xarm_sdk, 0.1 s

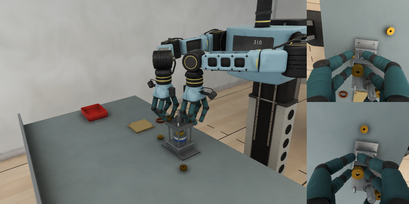R 554 -52 145, 0 1 -100, -99 -13 -1, 1, tips 19 -12 128, 19 6 127, -19 17 131, -19 -18 131. L 491 46 145, 0 0 -100, 100 10 0, 15, tips 18 16 131, 19 -16 131, -19 -18 132, -19 17 132. Base. Camera 1025 622 530, -49 -79 -37, -83 55 -6
right.set_servo_cartesian([554.2, -52.5, 144.7, -179.7, 0.3, -82.3])
right.set_gripper_position(9)
right.move_thumb(18.7, -11.5, 127.9)
right.move_index(18.6, 5.8, 127.1)
right.move_middle(-18.6, 17.4, 130.5)
right.move_ring(-18.6, -17.9, 130.6)
left.set_servo_cartesian([490.9, 46.0, 145.3, -179.8, 0.0, 95.6])
left.set_gripper_position(117)
left.move_thumb(18.2, 15.7, 130.9)
left.move_index(18.6, -15.9, 130.8)
left.move_middle(-18.6, -17.6, 131.5)
left.move_ring(-18.6, 17.4, 131.7)
base.move(0.0, 0.0, 0.0)

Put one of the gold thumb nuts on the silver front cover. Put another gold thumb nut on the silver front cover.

right.set_servo_cartesian([550.4, -51.9, 144.1, -180.3, 0.3, -95.0])
right.set_gripper_position(34)
right.move_thumb(18.7, -14.5, 129.4)
right.move_index(18.6, 9.8, 128.1)
right.move_middle(-18.6, 9.9, 127.5)
right.move_ring(-18.6, -9.9, 127.6)
left.set_servo_cartesian([494.5, 45.5, 144.7, -180.0, 0.0, 84.0])
left.set_gripper_position(186)
left.move_thumb(18.2, 20.7, 130.9)
left.move_index(18.6, -20.9, 130.8)
left.move_middle(-18.6, -8.1, 126.5)
left.move_ring(-18.6, 8.0, 126.7)
base.move(-0.1, 0.0, 0.0)
